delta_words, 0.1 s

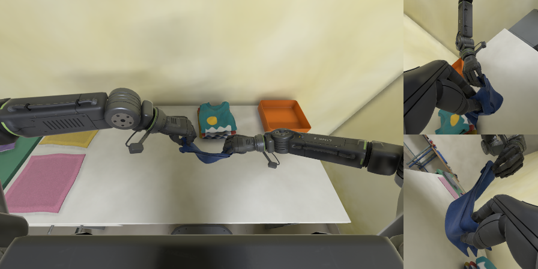R 97 524 289, -55 82 17, -83 -54 -9, 0, tips 12 31 105, 21 39 104, 2 39 106, -10 38 102, -22 45 90. L -45 392 246, 15 99 4, -97 16 -16, 2, tips 10 -28 106, 14 -42 105, 4 -43 105, -11 -39 103, -23 -40 92. Base. Head 0 54. Camera 1423, 0 81 58, 100 0 0

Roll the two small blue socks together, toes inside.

R right 1 down 2 away 3 tipaway 7 ccw 6 tipright 4t503520492i495491496m502494496r500501500l500501500 L left 1 down 12 near 7 ccw 2 close 2t505473489i502513494m500506497r500500500l500499500 B500500500
